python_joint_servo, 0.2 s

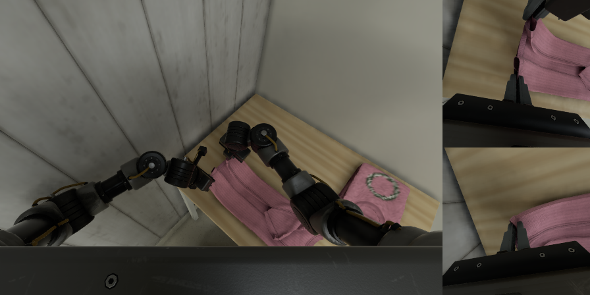R joints 27 -1 -31 73 -48 -81 121, 542 -47 97, 25 2 -97, -66 -73 -18, 6. L joints 27 22 -58 99 -50 -54 73, 440 47 96, 31 -34 -89, -66 -75 5, 4. Torso joints 945. Base. Head 0 58. Camera 118 0 827, 53 0 -85, 0 -100 0
right.servo_j([0.476, -0.019, -0.540, 1.272, -0.832, -1.414, 2.108])
right.gripper.move(0.006)
left.servo_j([0.469, 0.381, -1.020, 1.724, -0.867, -0.938, 1.269])
left.gripper.move(0.004)
torso.move(0.945)
base.move(0.000, 0.000, 0.000)
head.move(-0.001, 1.012)

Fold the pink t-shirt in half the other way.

right.servo_j([0.395, -0.004, -0.443, 1.432, -0.902, -1.441, 2.104])
right.gripper.move(0.008)
left.servo_j([0.461, 0.369, -1.012, 1.803, -0.916, -1.007, 1.328])
left.gripper.move(0.000)
